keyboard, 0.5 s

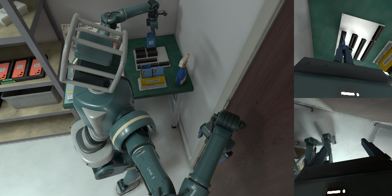R 229 746 290, 0 100 0, 54 0 -84, 110. L 17 861 1168, -1 100 0, 15 0 -99, 7. Base. Camera 1739, -2 81 58, 100 3 0

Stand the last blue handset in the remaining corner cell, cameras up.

L> d6 r83 s47 x7
